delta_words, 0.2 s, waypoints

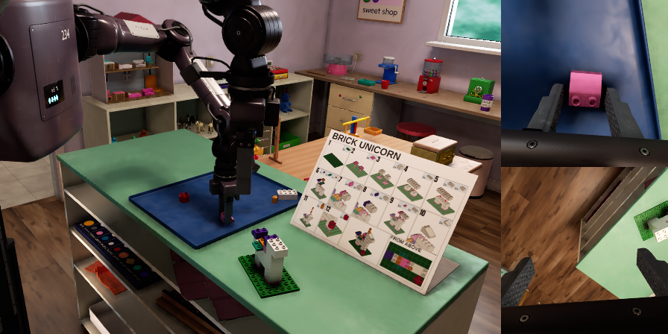R 5 266 629, 0 100 0, 4 0 100, 110. L -45 622 1123, 0 100 0, 34 0 -94, 44. Base. Camera 644, 2 38 92, 100 -5 0

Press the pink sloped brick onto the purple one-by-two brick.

R right 0 tipaway 0 L right 1 tipaway 0 close 40 B500500500
